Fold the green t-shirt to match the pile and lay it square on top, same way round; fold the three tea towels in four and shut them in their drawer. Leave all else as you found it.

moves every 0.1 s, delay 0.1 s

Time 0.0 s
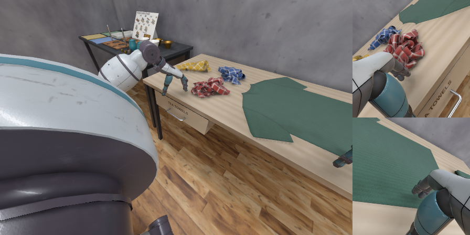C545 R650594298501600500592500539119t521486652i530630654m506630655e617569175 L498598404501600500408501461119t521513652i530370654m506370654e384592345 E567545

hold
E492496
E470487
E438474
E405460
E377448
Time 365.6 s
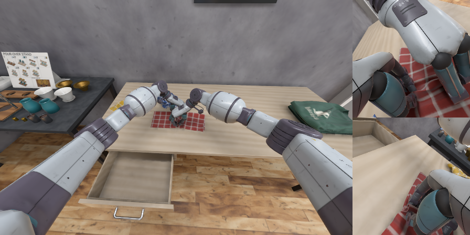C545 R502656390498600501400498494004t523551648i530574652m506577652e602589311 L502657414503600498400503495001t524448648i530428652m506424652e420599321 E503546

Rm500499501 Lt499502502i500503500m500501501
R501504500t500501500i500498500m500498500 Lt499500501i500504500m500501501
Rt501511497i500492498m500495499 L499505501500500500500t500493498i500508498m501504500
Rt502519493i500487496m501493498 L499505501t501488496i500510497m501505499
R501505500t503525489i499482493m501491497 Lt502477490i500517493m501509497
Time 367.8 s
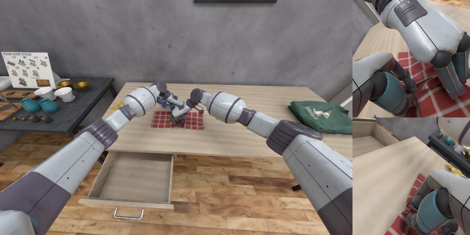C545 R502656389496600502400496493000t520550650i525571653m506569652e603589310 L502656414504600499400504495000t523448651i533431654m505434652e420599320 E503546

R501501500 L499502501
R501497500 L500498501
R500491500 L500491501
R499484500 L500485501m501508496
R500480499 L500481500
R501479499 L500480500
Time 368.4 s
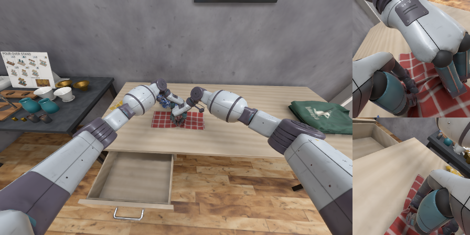C545 R502651389496600502400496493000t520550650i525572653m506569652e605587310 L502651413503600499400503495000t523448651i533431654m505435652e419597320 E503546

R501479500 L500479500
R500479500 L500479501
R500481500m500491496e504489503 L500480501
R500480500e504488503 L500479500
R500479500e503490503 L500479499
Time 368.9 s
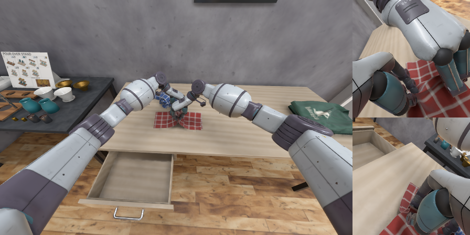C545 R503639389496600502400496494000t520550650i525572653m506569652e607581311 L502640414504600499400503495000t523448651i533431654m506435652e416593322 E503546

R499479499t506531486e503491502 L500479500
R500479500e502491502 L500480500
R500478501e502490502 L500479501
R500480500499500501500i504476490e502490503 L500480500
R500480500t506531485i504475490m501490496 L500480500
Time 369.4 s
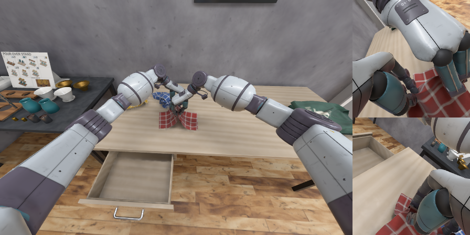C545 R502628389496600502400496493000t520551651i525572653m506569653e608576313 L502628414504600499400504495000t523448651i533431654m506435652e415589324 E503546

R500478500 L500478501
R500478500 L500478500
R500479500t506532485 L500480500e497489504
R500479500 L500479500
R500479500i504475489m501490495 L500478500
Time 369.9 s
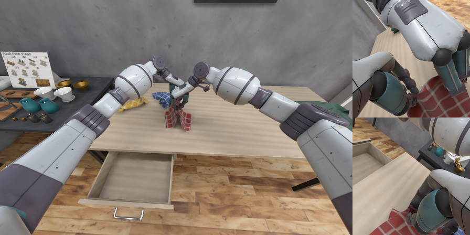C545 R502616389495600501400495493000t520550651i525572654m506568653e609571314 L502616414503600499400503495000t523448651i533431654m506435652e414583326 E503546

R500480500 L500480500
R500479500 L500479500
R500479501t505531485i492481491m500489495e501487503 L500479500
R500481500i491484492 L500481500
R500483500i494481491 L500483500
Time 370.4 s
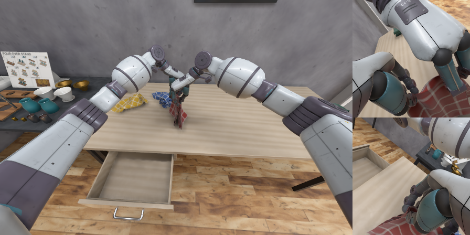C545 R502605389495600501400495494000t518552650i531567653m506569653e610566315 L502605413504600499400504495000t523448651i533431654m506435652e414578328 E503546

R500487500i499478490 L501487500
R500490500t508531485 L501490501
R500495500
L500499500
Rt507532485i494481491m501488495
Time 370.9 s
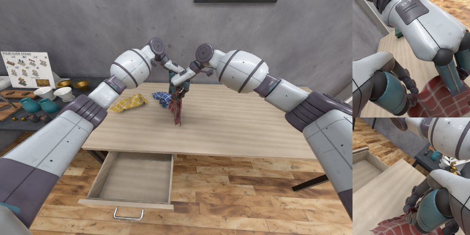C545 R502599389495600501400495494000t519552651i535566653m506569654e609564316 L502600414504600498400503495000t523448651i533431654m506435652e414576328 E503546

hold
Ri496479490
Ri500477490m501487494
L500500500
Rt508533484m501486493
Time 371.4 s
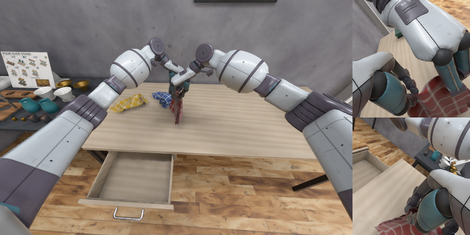C545 R502599389495600501400495494000t518552651i533566654m506570655e609564316 L502600413504600498400503495000t523448651i533431654m506435652e414576328 E503546

hold
hold
Rm500486493
hold
hold
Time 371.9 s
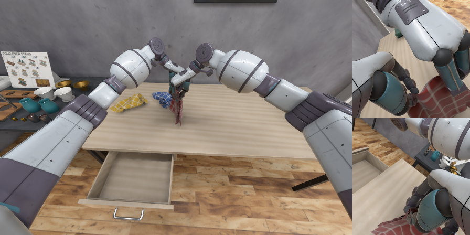C545 R502599389495600501400495494000t518552651i533566654m506570655e609564316 L502600413504600498400503495000t523448651i533431654m506435652e414576328 E503546

hold
hold
hold
hold
hold
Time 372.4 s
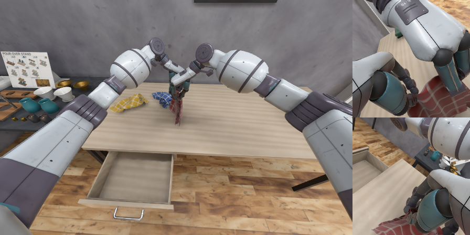C545 R502599389495600501400495494000t517552651i533566654m506569654e609564315 L502600413504600498400503495000t523448651i533431654m506435652e414576328 E503546

hold
hold
hold
hold
hold
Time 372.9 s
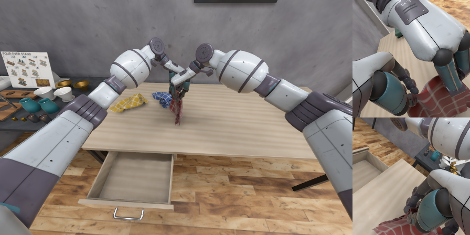C545 R502599389495600501400495494000t517552651i533566654m506569654e609564315 L502600413504600498400503495000t523448651i533431654m506435652e414576328 E503546

hold
hold
R496500496 L496499495
R491499490500501499500 L491499490
R485499484 L485499484501501500500
R482498480 L481499480
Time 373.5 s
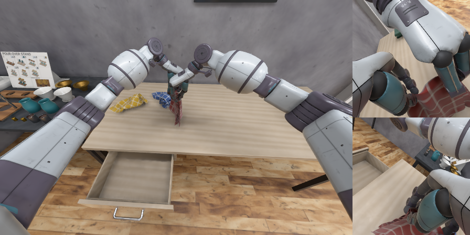C545 R499599385496600501400496495000t517552651i533566654m506569654e609564315 L499599410503600499400503496000t523448651i533431654m506435652e409578326 E503546

R479499477500501500500e501499500 L479498477e471505487
R478498476e500498500 L478498476499501500500
R478498476500501500500e498499501 L477499476
R478499475499501500500e497500502 L477499476500501499500
R478500476499501500500 L477499475
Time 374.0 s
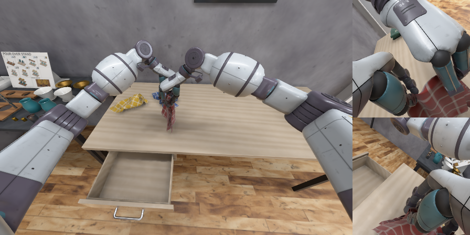C545 R487599372496600501400496496000t517552651i533566654m506569654e609564316 L487599397504600500400504497000t523448651i533431654m506435652e393582318 E503546

R477499476500501500500 L476499476499501500500
R477499476500501500500 L476499476
R477499476499501500500 L477499476500501500500
R477500476499501500500 L477500476500502500500
R477500476500502500500e492497504 L477500476
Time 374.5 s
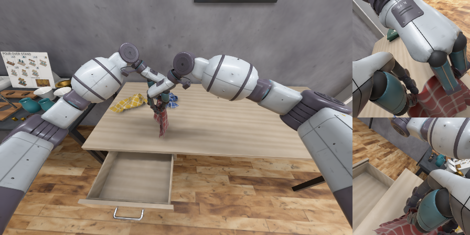C545 R475598359497600500400497498000t517552651i533565654m506569654e605564318 L475598384504600501400504499000t523448651i533431655m506435652e379584308 E503546

R477500477 L477500477
R476499476 L477499476m501508496
R476501475 L476502476499501500500
R477500476 L476500476
R476500476500501501500 L476500476
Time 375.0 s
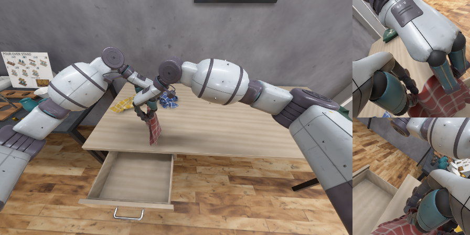C545 R462599346497600501400497500000t517552651i533565654m506569654e598564321 L462599371504600501400504500000t523448651i533431655m506435652e365584296 E503546

R476501476e485498507 L477500476
R476500475 L477500476499501500500e476492476
R476500475 L476501476
R476500477500501500500 L476500476
R476501476 L476501476
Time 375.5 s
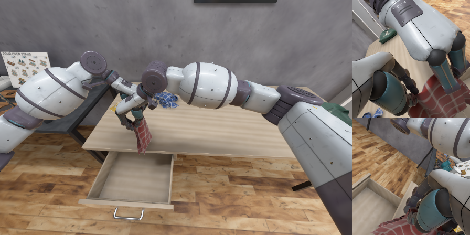C545 R449599333497600501400497501000t517552651i533565654m506569654e589563325 L449599358504600501400504501000t523448651i533431655m506435652e352581282 E503546

R475500476 L476501477499501500500
R475501477 L476501477
R476501478 L476501477
R476501478500501500500 L476501478
R476501478 L476501479
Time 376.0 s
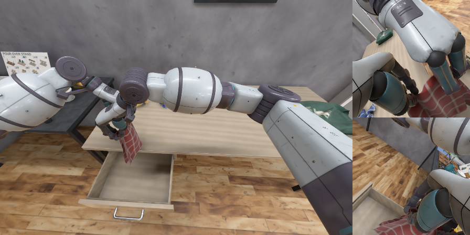C545 R436599321497600500400497502000t517552651i533565654m506569654e577564328 L436599345503600501400503502000t523448651i533431655m506435652e341574266 E503546

R476501479 L476501479500501500500
R476501480e474498505 L476501480
R475502481500501500500 L476502480499501500500
R474504481 L475504480
R473508480 L473508480
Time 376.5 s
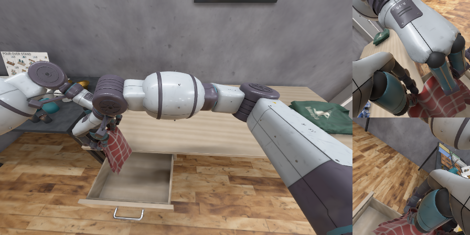C545 R423600310497600500400497503000t517552651i533565654m506569654e562564330 L423600334503600500400503503000t523448651i533431655m506435652e332561249 E503546

R472512479 L472512480
R472515480501501501500 L472516481500501499500
R473518483 L474518483
R476521486 L477520486
R481521490 L481521490
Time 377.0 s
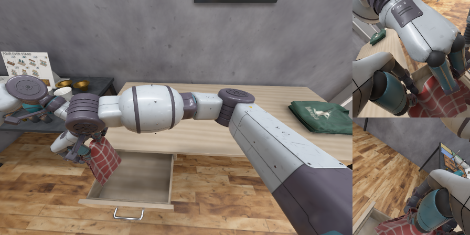C545 R408609300497600501400497504000t517552651i533565654m506569654e546570329 L409609325504600501400504504000t523448651i533431654m506435652e327541234 E503546

R485523495e486510496 L485523494
R489525498 L488525498
R491527500 L490527500
R492530500 L492530500
R493532500 L493532500500501501500
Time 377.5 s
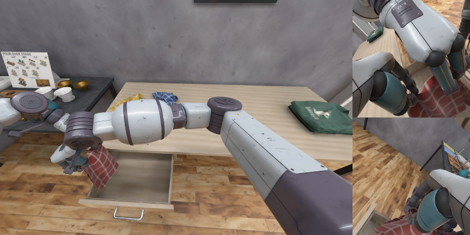C545 R402623298497600501400497504000t517552651i533565654m506569654e541578327 L403623323504600500400504504000t523448651i533431654m506435652e327540233 E503546

R495531500500501500500 L494531500
R497528500e499524491 L496528501
R498522500e500526489 L498522501
R499516500e501523490 L499515500
R500508500e501512494 L500507500
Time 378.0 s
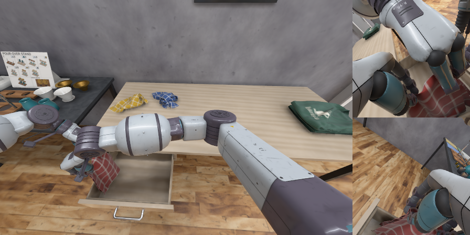C545 R400637299497600501400497505000t517552651i533565654m506569654e540589322 L401637324504600500400504505000t523448651i533431654m506435652e327547235 E503546

Re500505498
hold
hold
hold
E508507
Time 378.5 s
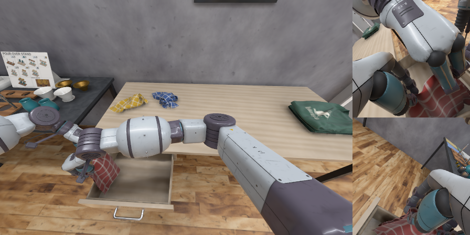C545 R400637299497600501400497505000t517552651i533565654m506569654e540591321 L401637324503600500400503505000t523448651i533431654m506435652e327547235 E503546

E530525
E555546
E567557
E558549
hold
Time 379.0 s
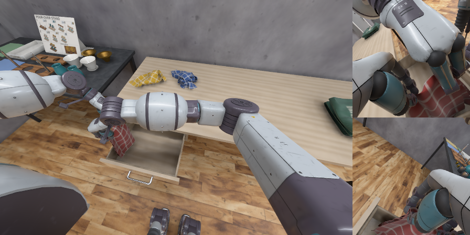C557 R419634323497600501404497529000t517552651i533565654m506569654e561587312 L426633348503600499404503529000t523448651i533431654m506435652e333543279 E517558

hold
hold
hold
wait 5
R502503499500500501500 L503503499
R505506498 L506506497500500501500
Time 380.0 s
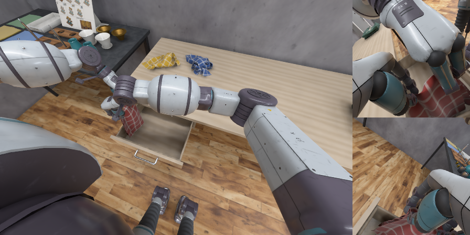C560 R425633329497600502406497534000t517552651i533565654m506569654e566586308 L433633352503600499406503534000t523448651i533431654m506435652e336543289 E520560

R509509496500500502500 L509510496500500502500
R511511495501500503500 L512511496501500502500
R513513494501500503500 L515513494501500502500
R514513494501500503500 L515513494501500503500
R515514493501500503500 L516514494501500503500
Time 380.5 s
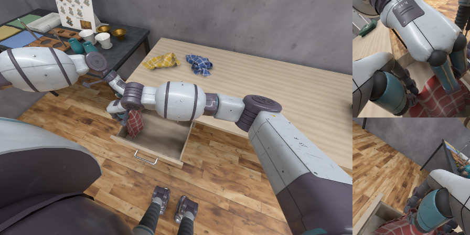C560 R430638326493600503406492534000t517552651i533565654m506569654e574592303 L439638350500600500406500534000t523448651i533431654m506435652e338551291 E520560

R516514493501500503500 L517514494502500504500e506516507
R517513494501500504500 L518513494502500504500
R518513494501500504500 L517512495502500504500
R517513493501500504500 L517513494501500503500
R517513493501500504500 L517512494501500503500
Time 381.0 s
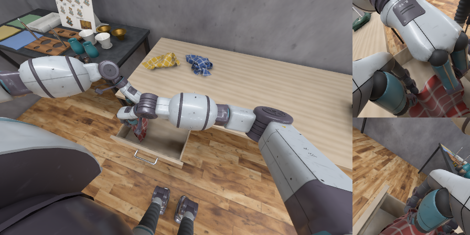C560 R438645323486599505407485534000t517552651i533566654m506569654e586599295 L447646347493600503406492534000t523448651i533432654m506435652e342561295 E520560

R517515493501500503500 L517513494501500503500
R516514494501500503500e520506484 L517513494502500504500
R516514494501500504500 L516514494502500504500
R516514494501500504500 L516514494502500503500
R516516493501500503500 L516515494501500503500
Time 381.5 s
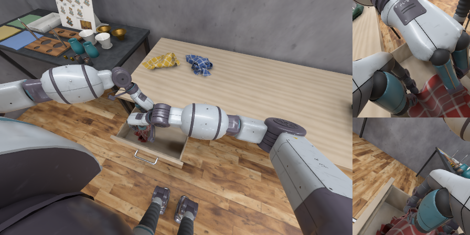C560 R447653320479598507408478533000t517552651i533566654m505569654e597604285 L456653344486599505407486534000t523448651i533432654m506435652e348572298 E520560

R515515494501500503500 L516514494501500504500
R515515494501500504500 L515515494501500504500
R515515494501500504500 L516514495502500503500
R516515494501500503500 L515514495502500503500
R515515495501500503500 L515515494502500504500
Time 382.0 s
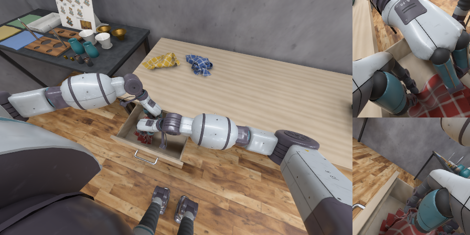C560 R455661317473596509410472533000t517552651i533566654m505569655e605608275 L464661341480598507408479533000t523448651i533432654m506435652e354582301 E520560

R515516495502500504500 L515516495502500504500
R515517495502500504500m501486493 L515516495501501504500
R514517494501500504500 L515516494501501503500
R514517494501500503500 L514515494502500503500
R514516495501500503500 L514516494502500503500
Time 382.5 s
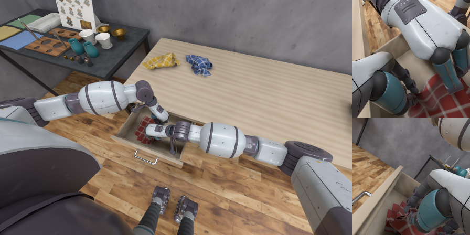C560 R463670314467594512412465532000t517552651i533566654m505569654e613610266 L472670338474596509410472533000t523448651i533432654m506435652e362593304 E520560

R514516495501500504500 L514516495501500504500
R514517495501500504500 L514516495501500504500
R515517495501500503500 L515516495502500503500
R514516495501500503500 L514516495502500503500
R514516494501500503500 L514516495501500503500
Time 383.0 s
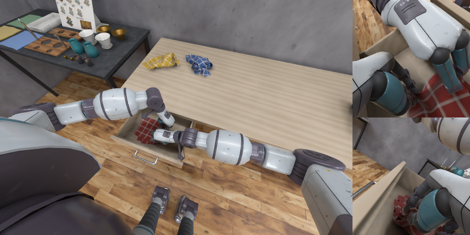C560 R470678311461591514414459531000t517552651i533566654m505569654e618610260 L479678336467594512412465532000t523448651i533432654m506435652e371602306 E520560

R512515495 L513514495501500502500
R511513496501500502500 L511512496501500502500
R508510497 L508510497
R506507498500500501500 L505507498501500501500
L503503499
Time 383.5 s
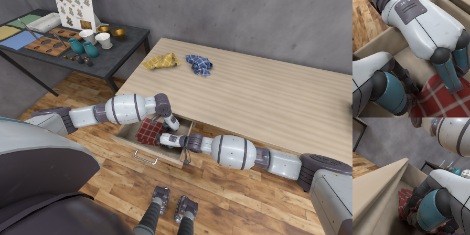C560 R476685309457589515416455530000t517552651i533566654m505569655e621609257 L485685334464592513413462531000t523448651i533432654m506435652e378608306 E520560

hold
hold
hold
R497495501500500499500 L496495502500500499500
R493489502 L493489504499500499500
R489483504499500498500 L489482505499501498500
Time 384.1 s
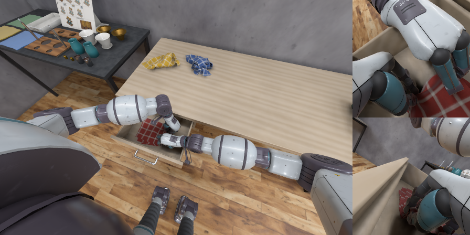C560 R475684310458589515416455530000t517552651i533566654m505569655e621609257 L484684334464592513413462531000t523448651i533432654m506435652e376606306 E520560

R487479506499501497500 L487478506499501497500
R485474507499501496500 L484474507499500497500
R484473506499500496500e491498514 L482473507498500497500
R483471506499500496500e489495520 L482472508498500496500
R482471507498500496500e488495520 L482472508498500495500
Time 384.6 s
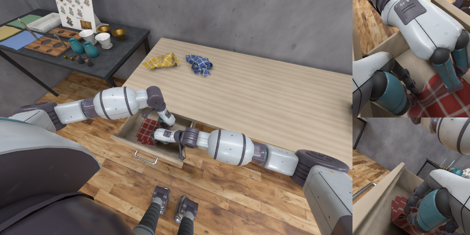C560 R468672313463592514413461531000t517552651i533566654m505569655e616609264 L477671338469594512411467533000t523448651i533432654m506435652e366596306 E520560

R482471507498500495500e486495521 L483472507497500495500
R482471506499500495500e485493523 L482472507498500495500
R482471506499500495500e484492524 L482472507498499495500
R483471507498500495500 L482472507498499496500
R482471507498500495500 L482472507498500496500
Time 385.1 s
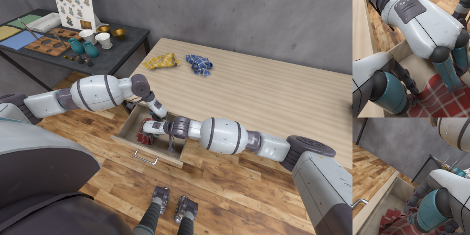C560 R459656316472595511410470533000t517552651i533566654m505569654e608604276 L468656341478597509409477533000t523448651i533432654m506435652e355581303 E520560

R482472506498500496500 L482473507497500495500
R482471506499500496500 L481472507497500495500
R482471507499500496500 L481472507498500496500
R482471507499500496500 L482472507498500496500
R482471507498500496500e478480528 L482471507498500496500
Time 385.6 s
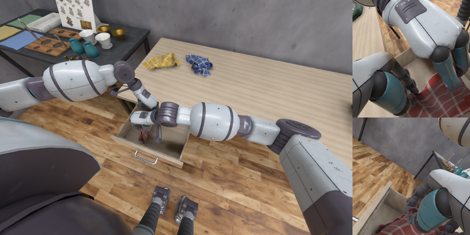C560 R450641319479598508408478533000t517552651i533566654m505569654e597598290 L458641344487599505407486534000t523448651i533432654m506435652e346567299 E520560

R482470507499500496500e478478527 L482471507498500497500
R481471507499500496500 L482472507499500497500
R481472507499500496500 L481473508499500496500
R480473507499500496500 L480475507498500496500
R479475508499500496500 L479476508498500496500
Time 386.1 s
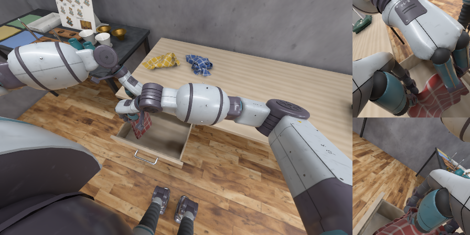C560 R440626323487599505407486534000t517552651i533566654m505569654e584586303 L449625348493600503406493535000t523448651i533432654m506435652e340551294 E520560

R478477508498500497500 L478478508498500497500
R477478509499500497500 L476478509499500497500
R476478509499500497500e471480517 L475479510499499497500
R474478510e470479516 L474479510499499498500
R472480510500500498500 L472481510499500498500
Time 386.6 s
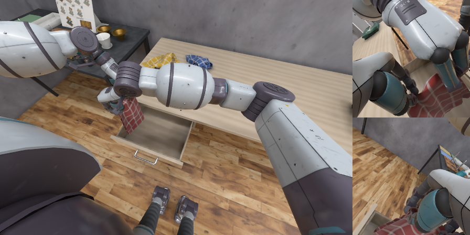C560 R428613327493600502406492534000t517552651i533566654m505569654e569576312 L436613352499600501406499534000t523448651i533432654m506435652e335536288 E520560

R471483511500500498500e468477513 L471483511499501498500
R470486511499500498500e469466515 L470487511499500498500
R470493511499500498500e469471512 L469493512499500498500
R468498512e467487506 L468500512
R466504513e466499502 L466505512
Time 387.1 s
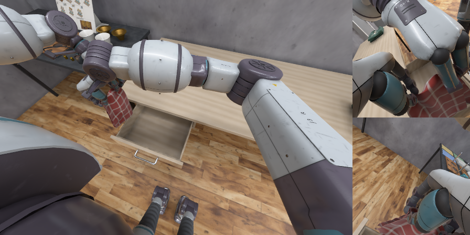C560 R412607333497600501406497534000t517552651i533565654m505569654e551564319 L420606358503600499406504535000t523448651i533432654m506435652e334526284 E520560

R466509512e466503500 L466510512500500500500
R475514509 L475514509
R485517506 L485516506
R495522502e494522494 L495522502
R501527500e499525493 L500526500
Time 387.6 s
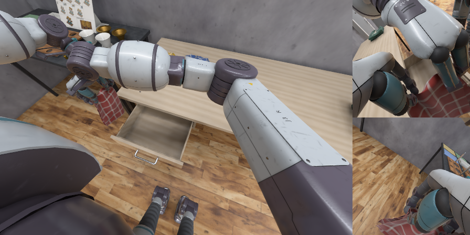C560 R399613338497600501406497534000t517552651i533565654m505569654e540568317 L407613363504600499406504535000t523448651i533432654m506435652e334526284 E520560

R503530499 L503529499
R502529499 L503528499
R502524499 L502524499
R502517499 L501517499500500500500
R501509500 L501509499
